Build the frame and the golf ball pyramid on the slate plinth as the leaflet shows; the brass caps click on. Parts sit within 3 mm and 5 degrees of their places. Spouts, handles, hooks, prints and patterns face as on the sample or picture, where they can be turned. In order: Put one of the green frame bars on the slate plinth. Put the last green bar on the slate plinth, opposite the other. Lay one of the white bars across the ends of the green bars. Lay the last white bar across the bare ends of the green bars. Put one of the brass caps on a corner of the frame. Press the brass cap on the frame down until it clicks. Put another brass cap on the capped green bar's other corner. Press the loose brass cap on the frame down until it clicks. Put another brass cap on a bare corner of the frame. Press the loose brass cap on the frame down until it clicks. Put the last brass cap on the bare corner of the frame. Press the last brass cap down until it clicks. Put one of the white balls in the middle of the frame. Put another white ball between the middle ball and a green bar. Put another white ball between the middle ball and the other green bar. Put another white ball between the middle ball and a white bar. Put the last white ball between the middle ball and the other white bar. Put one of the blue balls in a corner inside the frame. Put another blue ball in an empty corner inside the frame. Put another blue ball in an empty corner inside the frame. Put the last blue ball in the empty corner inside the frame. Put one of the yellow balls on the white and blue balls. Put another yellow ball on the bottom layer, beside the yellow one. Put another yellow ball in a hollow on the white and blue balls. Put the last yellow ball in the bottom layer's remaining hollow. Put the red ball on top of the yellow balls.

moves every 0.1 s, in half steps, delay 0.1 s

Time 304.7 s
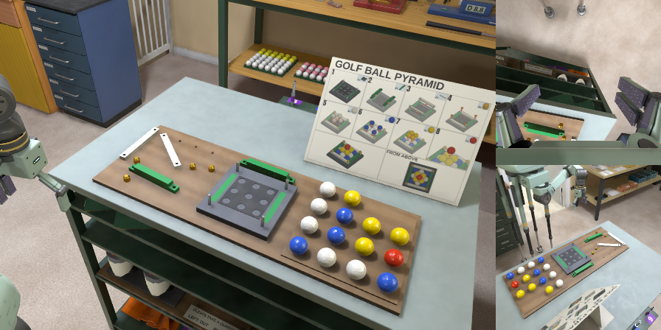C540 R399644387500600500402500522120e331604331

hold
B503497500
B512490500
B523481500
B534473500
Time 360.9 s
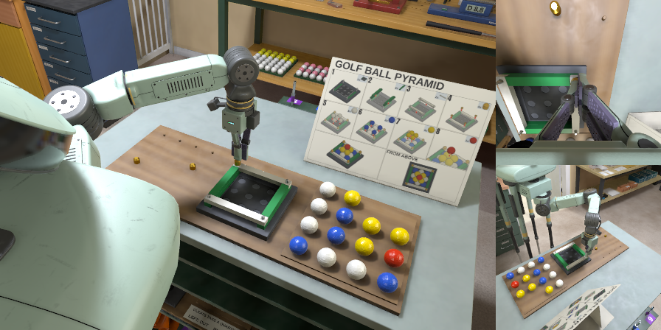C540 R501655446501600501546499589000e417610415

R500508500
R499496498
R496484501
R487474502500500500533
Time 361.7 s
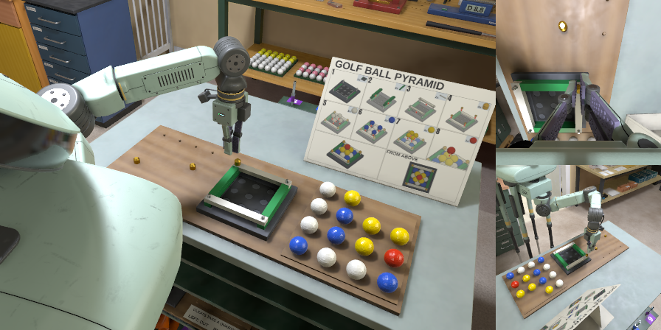C540 R492651448500600500546500589009e411608412

R405528515e429528473
R418538514e440528475
R451534509e463520484
R479528504
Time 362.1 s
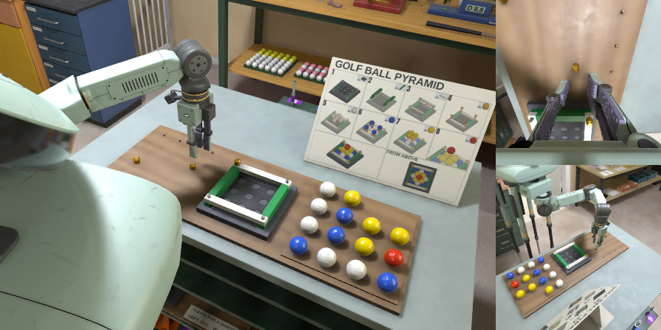C540 R472656451500600500546500589033e396613406

R496518501
R500508500
R500502500
hold
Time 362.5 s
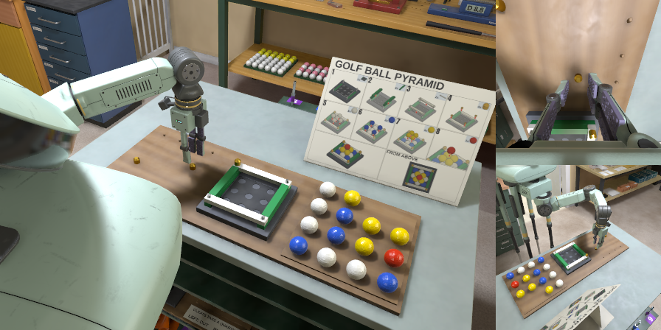C540 R469660452500600500546500589033e394615405

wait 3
R500508500
R500518500
R498530501
R498538501
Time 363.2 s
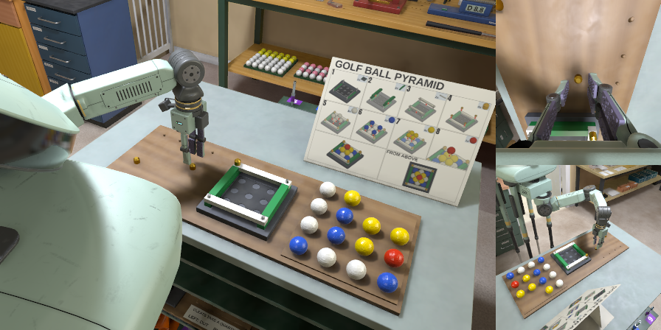C540 R469661451500600500546500589033e393615405

R500534500
R500524500
R500512500
hold
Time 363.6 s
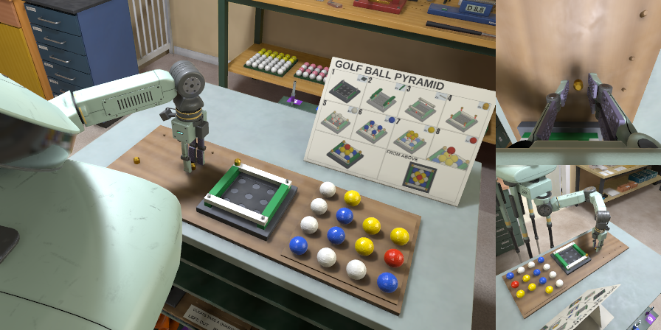C540 R469668452500600500546500589033e393618406

hold
R500498500500500500467
hold
hold
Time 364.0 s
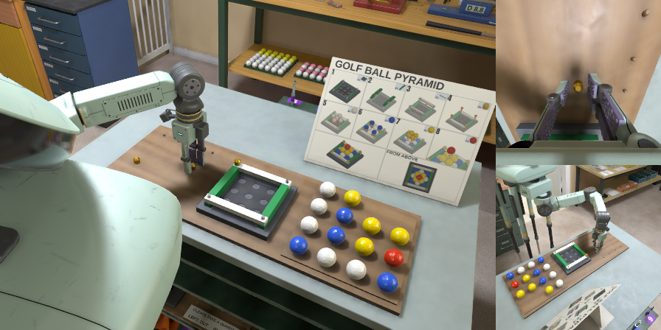C540 R469669452500600500546500589031e392619406

hold
hold
hold
hold
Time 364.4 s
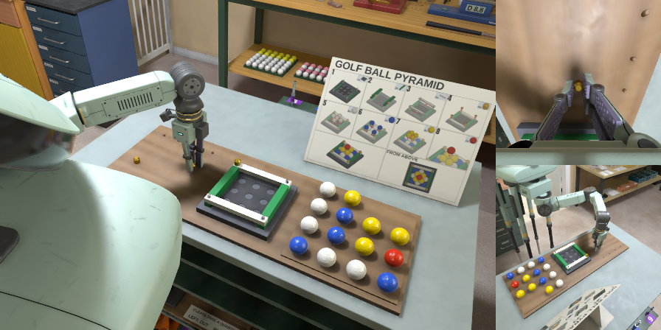C540 R469668452500600500546500589015e393619406

hold
hold
R501490497
R503476491
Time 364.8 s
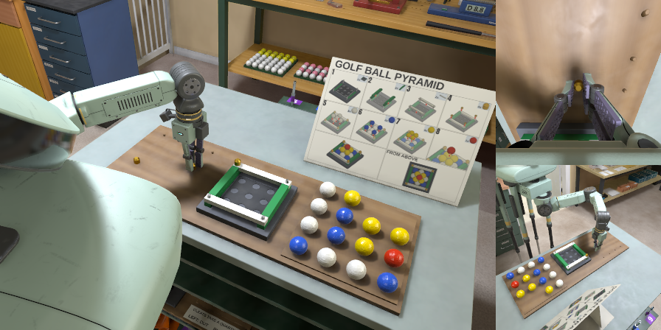C540 R469668452500600500546500589015e393619406

R510462472
R519454449
R528454426
R533460413500500500500e502476492
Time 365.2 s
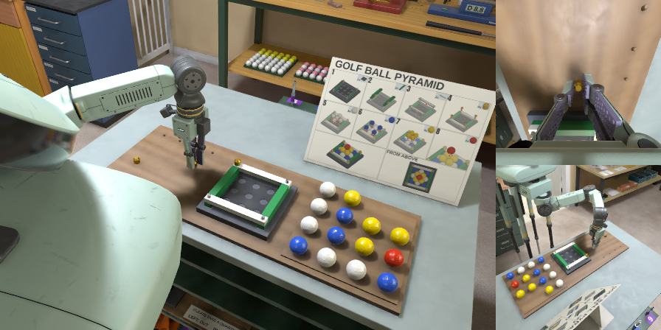C540 R472661446500600500546500589014e393614404

R535466405
R535474405
R536484409
R532494421
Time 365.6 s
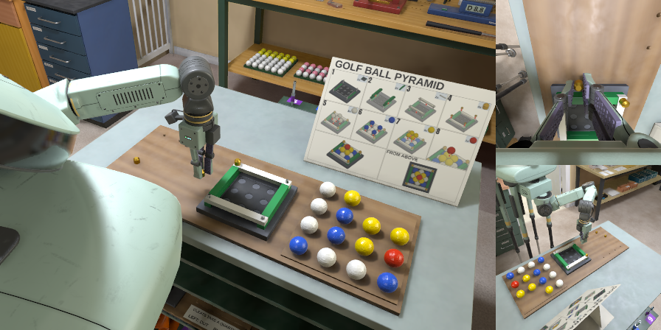C540 R479654426500600501546499589014e393608402

R521504448
R509512474
R505512489
hold
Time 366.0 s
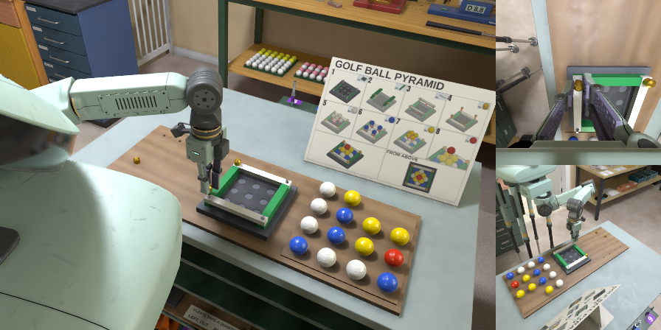C540 R483654414500600501546500589014e395605402

hold
R500500500
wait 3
R500506500
R500514500
R502516499
